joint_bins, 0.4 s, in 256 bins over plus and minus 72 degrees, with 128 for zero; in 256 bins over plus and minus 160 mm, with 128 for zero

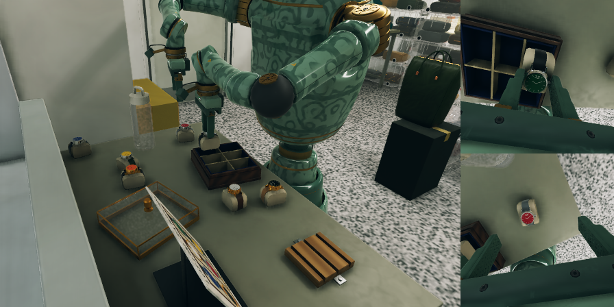R joints 110 59 -114 131 -121 91 -119, 367 -242 176, -1 0 -100, -28 -96 1, 110. L joints 77 9 -89 105 108 -115 124, 362 -25 117, -1 1 -100, -17 -99 0, 36. Torso joints 312. Base. Camera 782 761 539, -47 -73 -49, -85 52 3

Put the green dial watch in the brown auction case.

128 128 128 128 128 128 128 255 121 128 126 124 117 132 124 79 128 128 128 128
